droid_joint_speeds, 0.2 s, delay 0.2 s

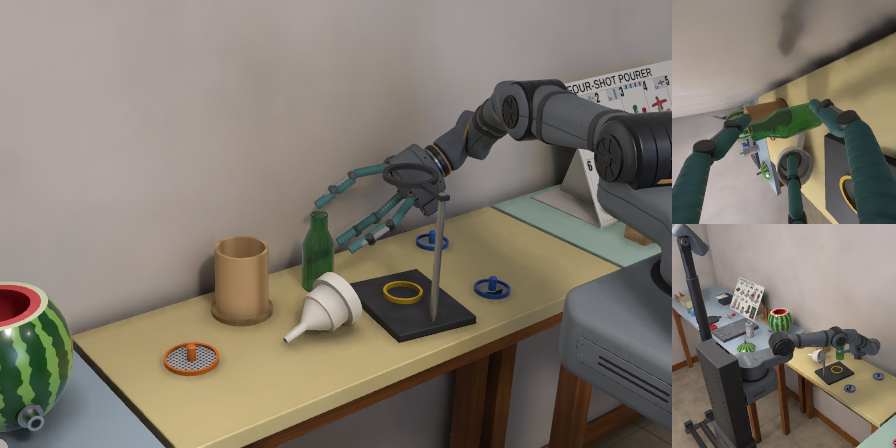R joints 15 5 89 38 36 91 79, 743 34 101, 23 83 -50, 51 -54 -67, 100. Torso joints 875. Base. Camera -462 985 813, 72 -56 -41, -61 -79 3

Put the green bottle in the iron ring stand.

[-0.04, -0.12, 0.32, -0.50, 0.04, -0.04, 0.25, 0.22, 0.000, 0.000, 0.000, 0.00]
